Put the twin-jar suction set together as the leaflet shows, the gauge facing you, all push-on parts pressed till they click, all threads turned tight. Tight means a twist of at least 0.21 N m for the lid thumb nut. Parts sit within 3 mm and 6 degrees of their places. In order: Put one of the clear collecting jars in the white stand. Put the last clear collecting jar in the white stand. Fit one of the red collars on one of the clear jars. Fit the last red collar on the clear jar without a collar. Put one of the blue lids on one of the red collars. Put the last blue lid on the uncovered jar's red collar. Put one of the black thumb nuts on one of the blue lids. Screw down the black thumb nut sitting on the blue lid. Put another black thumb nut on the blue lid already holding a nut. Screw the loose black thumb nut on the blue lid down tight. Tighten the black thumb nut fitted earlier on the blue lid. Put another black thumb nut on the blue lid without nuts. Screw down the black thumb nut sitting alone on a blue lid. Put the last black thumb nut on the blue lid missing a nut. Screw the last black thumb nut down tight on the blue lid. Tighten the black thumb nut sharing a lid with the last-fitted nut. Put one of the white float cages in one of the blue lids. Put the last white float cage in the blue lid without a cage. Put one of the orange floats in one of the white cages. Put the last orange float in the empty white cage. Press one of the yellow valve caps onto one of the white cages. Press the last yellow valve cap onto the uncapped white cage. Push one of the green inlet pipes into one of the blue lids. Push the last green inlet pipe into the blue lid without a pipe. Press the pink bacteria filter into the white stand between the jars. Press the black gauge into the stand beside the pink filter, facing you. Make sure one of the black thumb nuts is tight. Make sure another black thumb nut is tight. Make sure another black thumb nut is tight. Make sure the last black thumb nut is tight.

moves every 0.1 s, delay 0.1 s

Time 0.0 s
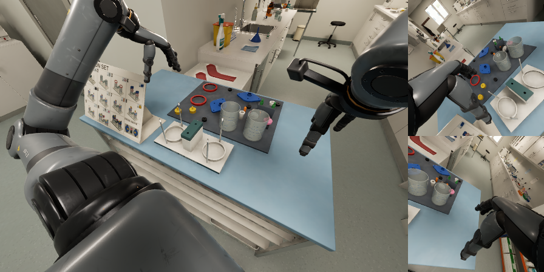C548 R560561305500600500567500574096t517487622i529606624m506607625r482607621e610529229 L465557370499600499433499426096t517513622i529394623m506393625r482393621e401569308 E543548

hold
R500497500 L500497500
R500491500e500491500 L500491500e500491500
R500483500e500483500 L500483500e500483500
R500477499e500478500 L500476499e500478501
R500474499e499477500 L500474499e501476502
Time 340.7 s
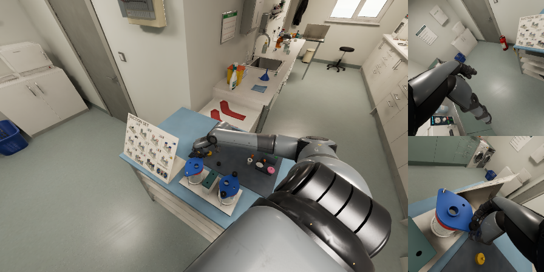C546 R495666376501600499405502531022t516527623i525567625m506564625r487540566e583589317 L355558218501600499562499421096t517513622i529394623m506393625r482393621e407570144 E462545

R498500499501545501500t502515496r500500497
R499500499501548500500t503515496r500500497
R498500499501551500500r500500497
R498500500501553499500r500500497
R498500501501554499500r500500497
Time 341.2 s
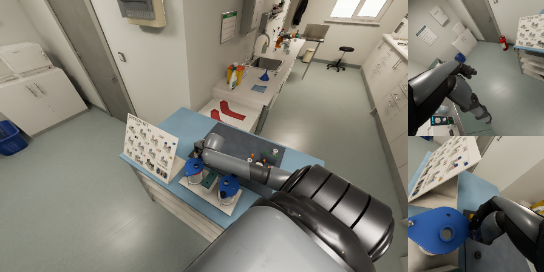C546 R495666376500600499462501592019t516529623i525565624m506563624r487541562e575611298 L355558218500600499562499422096t517513622i529394623m506393625r482393621e406570145 E462545

R498500501501553499500e447522493
R499499501500553499500r500501498
R499499502500554499500
R499499502501552499500
R498499501501537499500r500501499
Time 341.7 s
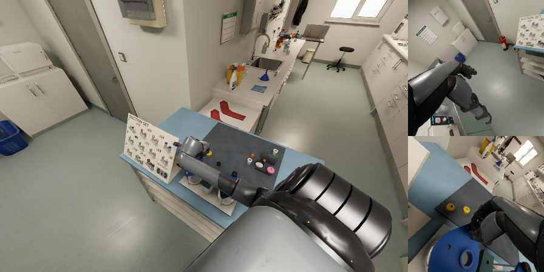C546 R495666376499600499557501582019t516528623i525565624m506562624r487541558e547623294 L355558218500600499562499421096t517513622i529394623m506393625r482393621e407570145 E462545

R499499501500516499500
hold
R499499501500501500500
hold
Rt503514497i500495499m500494498r500501499
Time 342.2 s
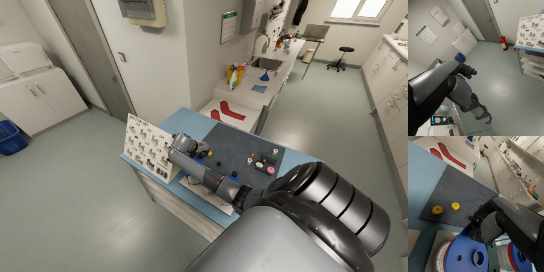C546 R495666376500600500581500558019t515528623i525565624m506563624r487542557e536623295 L355558218501600499562499421096t517513622i529394623m506393625r482393621e407570145 E462545

R499499502500498500500t501506499i500498500m500497499
R500499502500496500500t500499500i500501500m500501500r500499500e507499502
R500500502500481500500r500499501e523500499
R500500502500461500500t500499500i500502500m500502500
R500500500500450500500t500499500i500503500m500502500
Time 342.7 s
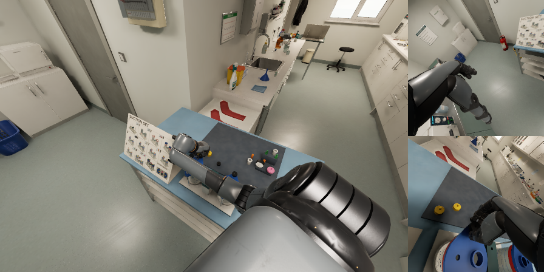C546 R495666376500600500573500568022t515526624i525566625m506564625r487542557e541623295 L355559218501600499562499421096t517513622i529394623m506393625r482393621e407570145 E462545

R501500499500447500500t500497500i500504500m500504500e557491498
R501500499500447500500t501496500m500506500r500499504
R501500499499447500500t501496500i500502500r500498506
R500501499499447500500t501499500r500498506e548469516
R500500500499447501500i500501500r500499505
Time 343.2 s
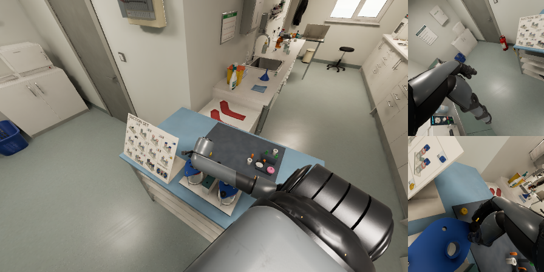C546 R495666376501600500486500599032t516522624i526570625m506570625r487541561e568616295 L355558218501600499562499421096t517513622i529394623m506393625r482393621e407570145 E462545

R500500500499449501500r500500504
R500499500500453501500t500501500
R501499501499456501500
R502499502499458501500
R502499502499460500500e490473528
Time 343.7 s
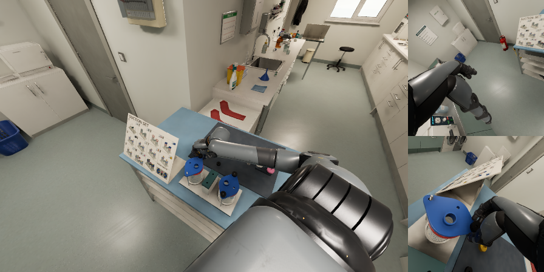C546 R494667375501600500412501548032t517522624i526571625m506571625r487540567e583593313 L355558218500600499562499421096t517513622i529394623m506393625r482393621e407570145 E462545

R501499501499459500500
R500498500499455500500
R499498500499462501500
R498498500499480501500
hold
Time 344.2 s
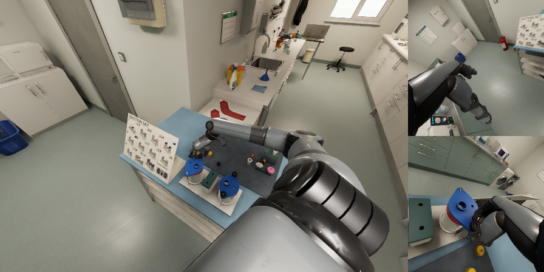C546 R495666376500600501403501474032t517523624i526571625m506571625r487540567e574588324 L355558218501600499562499421096t517513622i529394623m506393625r482393621e407570144 E462545

hold
hold
hold
Rt500503500i500498500m500497500
R500500500499501500500t500505500i500495500m500494500
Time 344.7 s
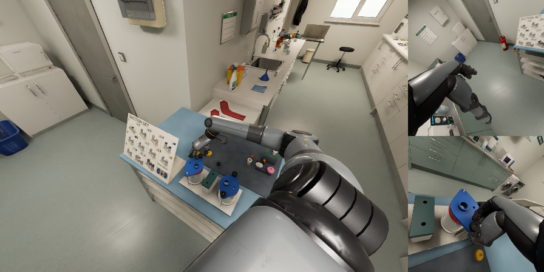C546 R495666376500600500405500470032t517523624i526571625m506571625r487540567e572588325 L355558218501600499562499421096t517513622i529394623m506393625r482393621e407570145 E462545

R500500500500503501500t500505500
R500500500500507500500t500505500i500495500m500494500
R501500500500521500500t500504500i500495500m500494500
R501500500500536500500t500499500i500501500m500494500
R501501499500542500500t501502499i500498499m500499499e524501481
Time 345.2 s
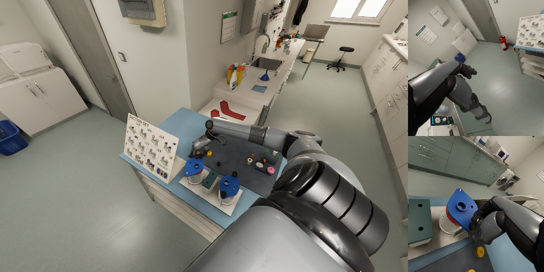C546 R495666376500600500401500485021t516527624i525566625m506564625r487540567e576587323 L355558218501600499562499421096t517513622i529394623m506393625r482393621e407570144 E462545

R500501499500541500500t502508498i500495499m500497498r500500499e518514476
R499500499501541501500t502514496i499492498m500494496r500500497
R499500499501543501500t502516496i499492498m500491496
R499500499501545500500m500492497r500500497
R499500499501548500500r500500497
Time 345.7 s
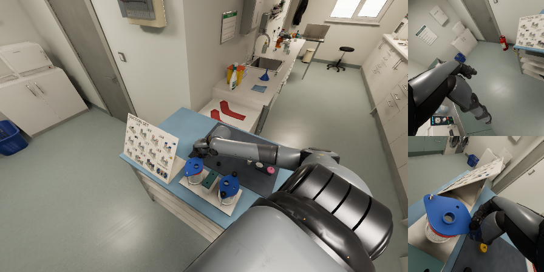C546 R495666376500600499419501559019t516529623i525565625m506563624r487540564e583596310 L355558218501600499562499421096t517513622i529394623m506393625r482393621e407570144 E462545

R499500500501551500500r500500497
R499500500501553499500r500500497
R499500500500554499500
R499500501500553499500r500501497
R499500501500553499500e444516499
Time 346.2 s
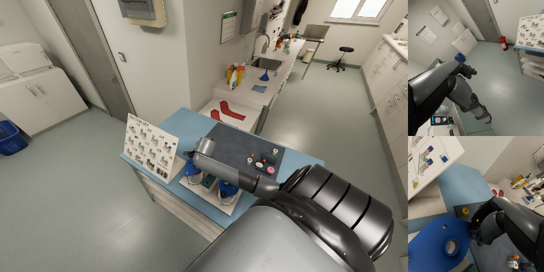C546 R495666376499600499501501600018t516529623i525565625m506562625r487540560e565618294 L355558218501600499562499421096t517513622i529394623m506393625r482393621e407570145 E462545

R499499501501554499500
R499499501501553499500r500501498
R499499501500537499500
R499499501500516499500
hold
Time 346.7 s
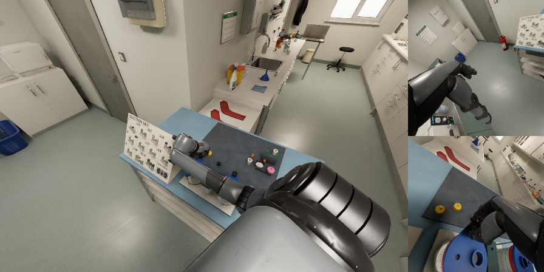C546 R495666376499600500579501561018t515528623i525565624m506562625r487542557e538623295 L355558218501600499562499422096t517513622i529394623m506393625r482393621e407570145 E462545

hold
R500499501499498499500t503515496m500494497r500501500
R500500501499493499500t501507498i500497499m500497499
R500500501500476500500t499500500i500501500m500501500r500499500e529501497
R500499501500457501500t500499500r500499500
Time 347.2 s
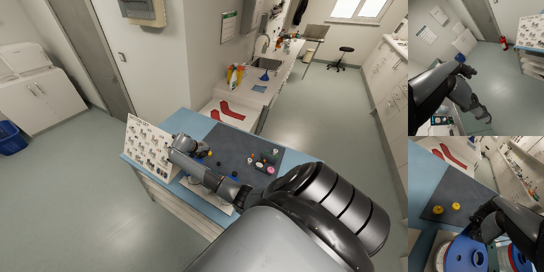C546 R495666376500600499579500562019t515528623i525565624m506562624r486543556e537623295 L355558218501600499562499421096t517513622i529394623m506393625r482393621e407570145 E462545

R500500500500448500500t500498500i500502500m500502500
R500500500500446500500t500498500i500502500m500502500e557488499
R500501499500446501500t500497500i500504500m500504500
R500500499499446501500t501496500i500504500m500507500r500499504
R500500499499446500500r500499507e547466519
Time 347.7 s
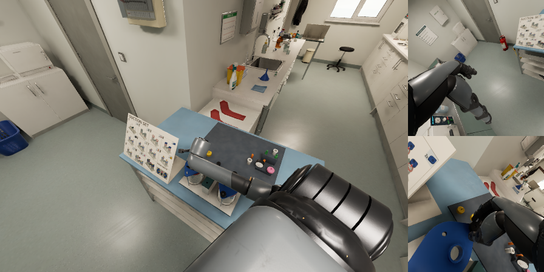C546 R495666376500600500500500600026t515524624i525568625m506566625r487542556e565618294 L355558218501600499562499421096t517513622i529394623m506393625r482393621e407570145 E462545

R500499500500447501500t501499500m500503500r500499508
R501500500500450501500
R501499500500453501500r500500504
R501499501499457501500
R501499502499459501500
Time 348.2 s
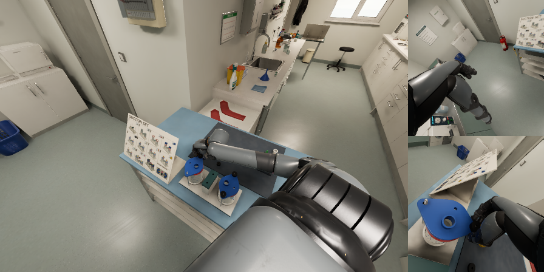C546 R495667375501600500418501558032t516522624i526571624m506571625r487540565e583597310 L355558218501600499562499421096t517513622i529394623m506393625r482393621e407570144 E462545

R501499502500459500500e487479526
R500499501500457500500
R499498499499455501500
R499498499499467501500
R499498499499485501500
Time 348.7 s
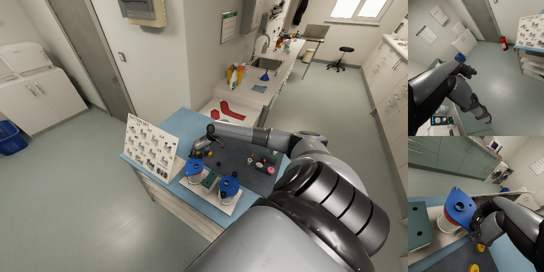C546 R495667376500600501402501482032t516522624i526571624m506571625r487540567e576587323 L355558218501600499562499421096t517513622i529394623m506393625r482393621e407570145 E462545

hold
hold
hold
hold
R500501500500501499500t501505500i500497500m500496500
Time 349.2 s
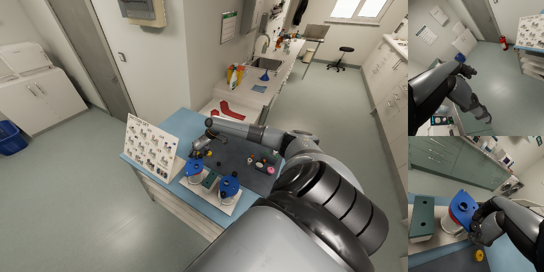C546 R495666376499600500405499469032t516522624i526571624m506571625r487540567e573588325 L355558218501600499562499421096t517513622i529394623m506393625r482393621e407570145 E462545

Rt501506500i500496500m500495500
R500500501500503499500i500496500m500495500
R500499500500507500500t500505500i500496500m500494500
R501500500500521500500t500499500i500496500m500494500
R501501500500536500500i500501500m500494500
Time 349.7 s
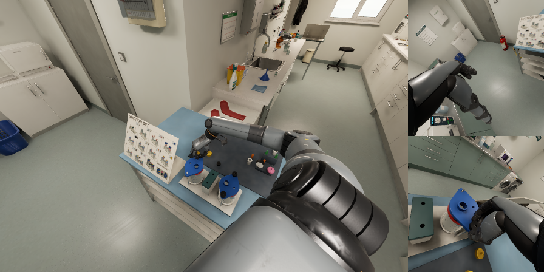C546 R495666375501600500403501475022t517527624i525567625m506565625r487540567e574587324 L355558218501600499562499421096t517513622i529394623m506393625r482393621e407570144 E462545

R500501499501542500500t501505499i500498500m500498499e524501481
R500500499501541500500t501513497i500496499m500497498r500500497e518514476
R500500499500541501500t502517495i499492498m500493496
R499500499501543501500r500500497e502539465
R498500499501546500500t502515496i499491498m500491496r500500497
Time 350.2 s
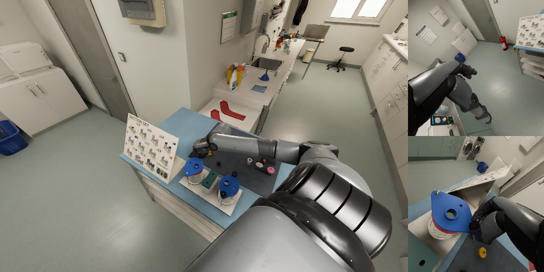C546 R495666376501600499411502546019t516529623i525566625m506564625r487541564e583591314 L355558218501600499562499421096t517513622i529394623m506393625r482393621e407570144 E462545

R498500499501550500500r500500497
R498500500502552500500r500500497
R499500500501553499500
R499500500501553499500t503516496r500500497e451529485
R499500501501554499500
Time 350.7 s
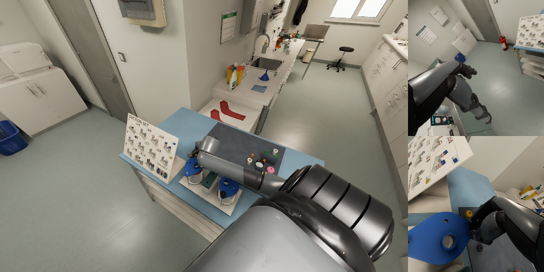C546 R495666376500600499483501599018t516529623i525565625m506563624r487541560e570615296 L355558218501600499562499421096t517513622i529394623m506393625r482393621e407570145 E462545

R499499501501553499500
R499499501501553499500t503517495m500493497r500501498e441509505
R499499501500552499500
R499499500500535499500
R499499500500514499500t504517495r500502499
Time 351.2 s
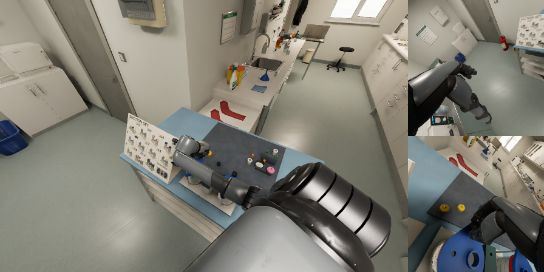C546 R495666376499600500574501568018t515528624i525564625m506562624r487541557e541623295 L355558218500600499562499422096t517513622i529394623m506393625r482393621e407570145 E462545

R500499501500503499500
hold
R500500500500500500500
R500500500
hold
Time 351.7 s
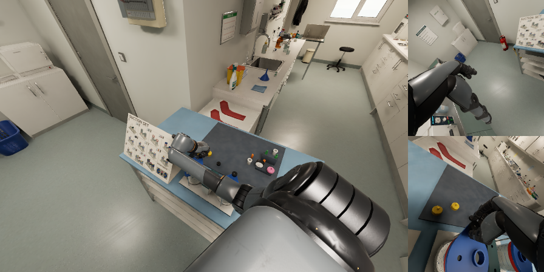C546 R495667376500600500581500558018t516529623i525565625m506562624r486543556e536622296 L355558218501600499562499421096t517513622i529394623m506393625r482393621e407570145 E462545

hold
hold
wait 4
R500499500500498500500t502509498i500496499m500496499
R500499501500493500500t500501500i500499500m500499500
R500499501500476500500t500499500i500501500m500501500
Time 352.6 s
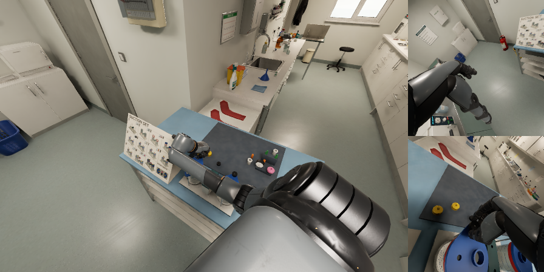C546 R495666376500600500580500560019t517529623i525565625m506563625r486543556e537623295 L355558218501600499562499421096t517513622i529394623m506393625r482393621e407570144 E462545

R500500501500457500500t500499500i500501500m500502500
R500500500500449500500t500498500i500502500m500502500e556495496
R500500499500447500500t500498500i500503500m500503500
R500500500499446500500t500495499i500505499m500507499r500499503
R500500500499447501500r500497506e551474510
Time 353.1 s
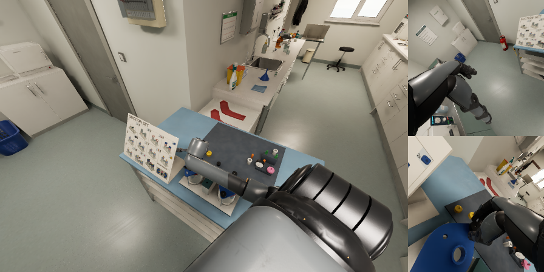C546 R495666376501600500509500600026t517525624i525568625m506566625r486543556e559620294 L355558218501600499562499421096t517513622i529394623m506393625r482393621e407570145 E462545

R500500500499447501500t500498500i500502500m500504500r500498507
R501500499499448501500r500498507
R501500500499450501500
R501499501499453501500r500500503
R502499502499456501500
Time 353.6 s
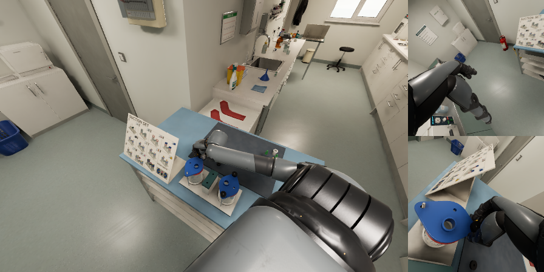C546 R495667375502600500423501563033t517522624i526571625m506571625r487540565e581602305 L355558218501600499562499421096t517513622i529394623m506393625r482393621e407570145 E462545

R502499502499459501500r500500501
R502499502499459500500
R500499501499458500500
R499499500498456501500
R499499500498469501500
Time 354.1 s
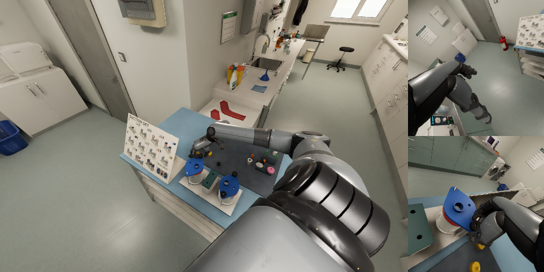C546 R495667376501600501401501489032t517522624i526571625m506571625r487540566e579586322 L355559218501600499562499421096t517513622i529394623m506393625r482393621e407570145 E462545

R499498500
R500499499499498500500
hold
hold
Rt500502500i500497500m500498500
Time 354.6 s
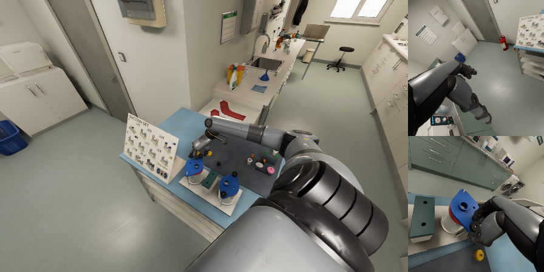C546 R495666375500600500405500470032t517522624i526571625m506571625r487540566e573588325 L355558218501600499562499421096t517513622i529394623m506393625r482393621e407570145 E462545

R499500501500501499500t500505500i499494500m500495500
R499500501500503499500t500505500i499494500m500495500
R500500501500507500500t500505500i499494500m500495500
R501500500501521500500t500504500m500495500
R502500500501536500500t500499500i500499500m500495500
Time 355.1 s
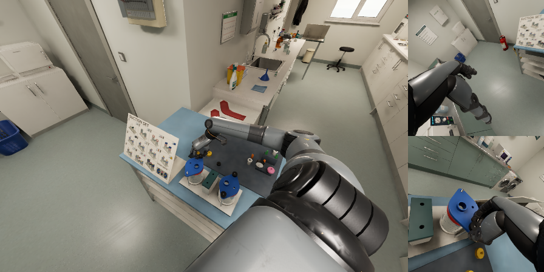C546 R495666376501600500402501479022t517527624i525566625m506565625r487540566e574587324 L355559218501600499562499421096t517513622i529394623m506393625r482393621e407570144 E462545

R501501499500541500500i500499499m500494500e524505479
R500501499500541501500t501504499i500494499m500498499e518518474
R500501499501541501500t501511498i499492498m500496498r500500498
R499501499501543500500t502517496i499490498m500493497r500500497e501538464
R499500499501547500500t502518495i499490497m500492496
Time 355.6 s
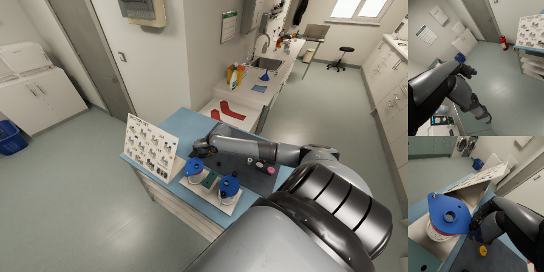C546 R495666376501600499415501552020t516527624i525564625m506563625r487540566e584592314 L355558218501600499562499422096t517513622i529394623m506393625r482393621e407570144 E462545

R500500499501550500500r500500497
R500501499501553500500t503517495r500500497
R500500500501554499500
R499500500501553499500m500493497r500500497e451529486
R499500500501553499500
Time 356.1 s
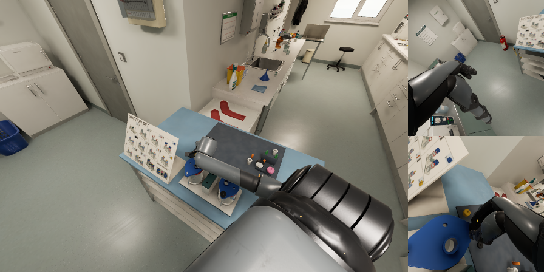C546 R495666376500600499493501600019t516528623i525564625m506563624r487540561e570616295 L355558218501600499562499421096t517513622i529394623m506393625r482393621e407570145 E462545

R500500500501553499500
R500500500500554499500r500501498
R499499500500552499500e443501510
R499499500500535499500
R499499500500514499500r500501499
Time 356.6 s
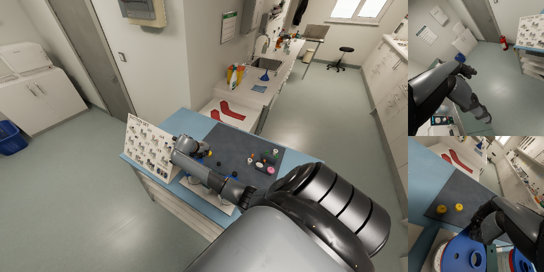C546 R495666376500600500578500563019t515528623i525564625m506563624r487541558e541623295 L355559218501600499562499422096t517513622i529394623m506393625r482393621e407570145 E462545

hold
hold
R500499500499498499500t504514497i499492498m500494498r500501499
R500499500499493499500t501506499i500497499m500498499
R500499500499475500500t499500500i500501500m500501500r500499500
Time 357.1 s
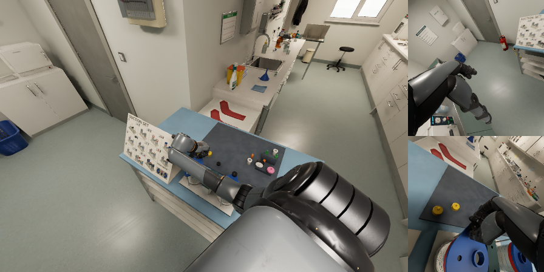C546 R495666376501600500580500560019t516528624i525564625m506563625r486542557e536622296 L355558218501600499562499421096t517513622i529394623m506393625r482393621e407570144 E462545

R500500500500457501500t499499500r500499501
R500500500500449501500t500498500i500501500m500502500e556495495
R501500499499447500500t500498500i500502500m500502500
R500501499499447500500t500496500i500505500m500505500
R500501500500447501500t501496500i501506500m500506500r500499504e552475510
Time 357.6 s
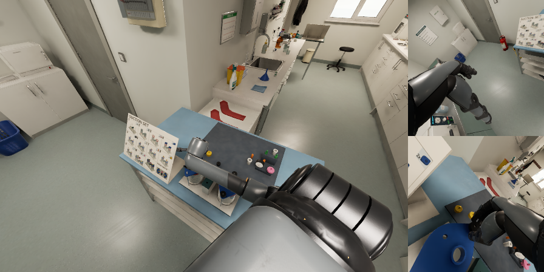C546 R495666376501600499509501600025t515525624i525567625m506566625r487542558e558621294 L355558218501600499562499421096t517513622i529394623m506393625r482393621e406570145 E462545

R500500500499447501500t501498500i500504500r500499505
R500500499499448501500i500501499r500498506
R501500500499450501500r500500505
R502499501499453501500r500500504
R502499502499456501500
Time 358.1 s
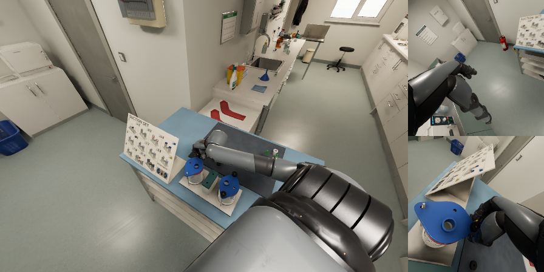C546 R495667375502600500423502564032t516522624i526571624m506571625r487540565e581602305 L355558218501600499562499421096t517513622i529394623m506393625r482393621e407570145 E462545

R502499503499458501500t501500500
R501499503499459500500e486480526
R500498501498458500500
R499498499498456501500
R498498499498469502500
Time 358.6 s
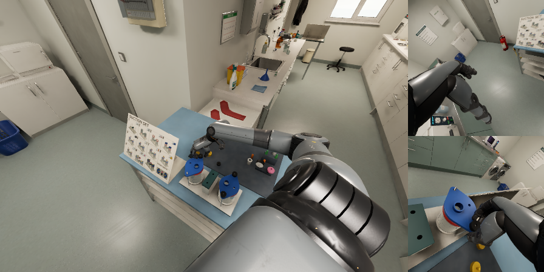C546 R495667376502600500401502489032t517522624i526571624m506571625r487540566e578587321 L355558218501600499562499421096t517513622i529394623m506393625r482393621e407570144 E462545

R499499500499487501500
R500499500
hold
hold
hold
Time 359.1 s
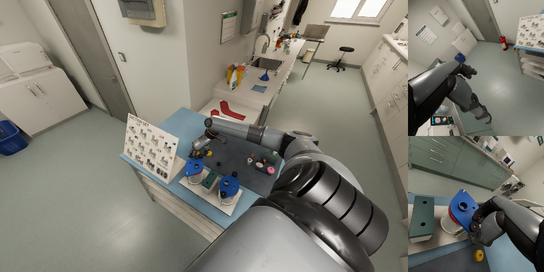C546 R495666375500600500405500469032t517522624i526571624m506571625r487540566e572589324 L355558218501600499562499421096t517513622i529394623m506393625r482393621e407570145 E462545

R500501501499501500500t500505500i500496500m500495500
R500501501499502500500
R500500500500503500500t500505500i500496500m500494500
R501500499501506500500t500505500i500496500m500494500
R501500500500521499500t500499500i500496500m500494500
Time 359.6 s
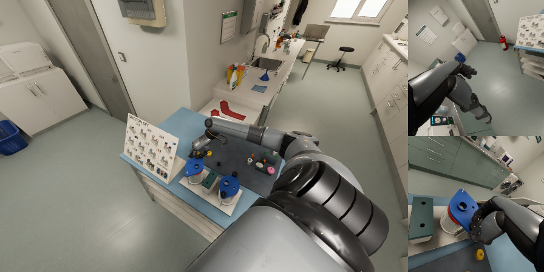C546 R495666375500600499404500473023t517527624i525567624m506566625r487540566e573589324 L355558218501600499562499421096t517513622i529394623m506393625r482393621e407570144 E462545

R501500500500536499500i500501500m500497500
R501501499501542500500t501507498i500498499m500498498e525502480
R501500499501542501500t501514497i500495499m500495497r500500497e519515474
R500500499500541501500t501517495i499493498m500492496
R498500499501543501500t502515496r500500497e500538465
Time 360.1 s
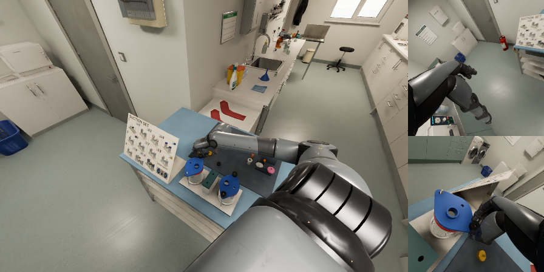C546 R495667376501600499408502539020t516529623i525566625m506564625r487540565e583590316 L355558218501600499562499421096t517513622i529394623m506393625r482393621e407570145 E462545

R498500499501547500500t502515496i499492498m500491497r500500497
R499499500501550500500t503515496r500500497
R499499500501552499500r500500497
R499500500501553499500
R499500500501554499500r500501497
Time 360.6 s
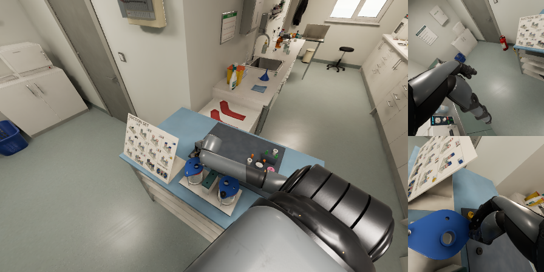C546 R495666376500600498473502596019t517529623i525565624m506563625r487540560e574612298 L355558218501600499562499421096t517513622i529394623m506393625r482393621e407570145 E462545

R499499501501554499500e447522493
R499499501501553499500
R499499501501554499500r500501499
R499499501501552499500
R499499500500535498500
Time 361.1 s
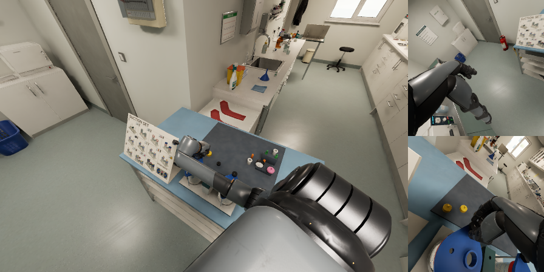C546 R495666376499600500567501574019t517528623i525565624m506563625r487542557e546623293 L355558218500600499562499422096t517513622i529394623m506393625r482393621e407570145 E462545

R499499500500514499500
hold
hold
R500499501500498499500t502513496i500494498m500494497r500501499e504499504
R500499501500493499500t501506499i500497499m500497499
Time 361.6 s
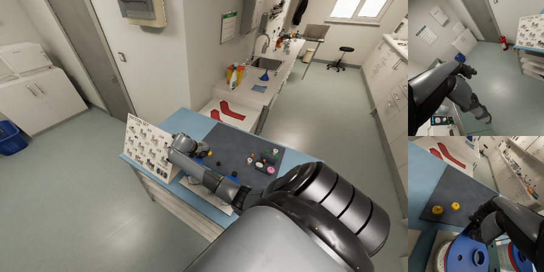C546 R495666376500600500581500559019t517529623i525565624m506563625r487542557e535623295 L355558218500600499562499421096t517513622i529394623m506393625r482393621e407570145 E462545

R500499501500478500500t500499500i500501500m500501500r500499500
R500499501500462500500i500501500r500499501
R501499500500454500500t500499500i500502500m500502500
R501500500499452500500t500498500i500502500m500502500e553491498
R500500500499451500500t500496500i500504500m500505500
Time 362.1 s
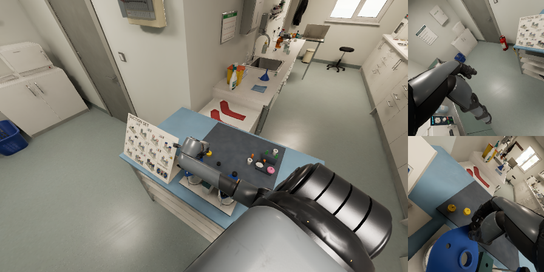C546 R495666376501600500535500594023t517526624i525567624m506565625r487542557e551623293 L355558218501600499562499421096t517513622i529394623m506393625r482393621e407570145 E462545

R500500500499452501500t500495499m500507499r500499504
R500500499499452501500m500505499r500498506e546474511
R501500500500452501500t500499500m500502500r500498506
R501500500499453501500r500500505
R501500500499453501500
